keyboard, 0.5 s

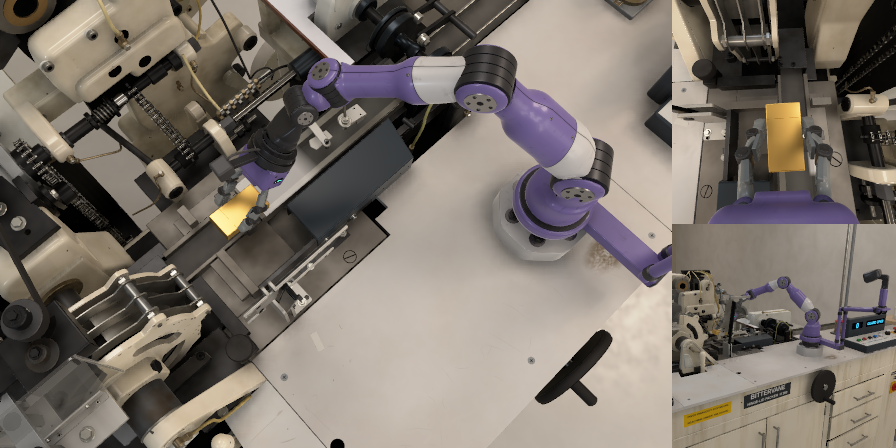R -152 892 322, -51 75 -43, -67 -3 74, 43. Camera 997, 0 95 32, 100 0 0

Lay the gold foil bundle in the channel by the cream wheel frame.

> a48 f17 s18 k2 x6
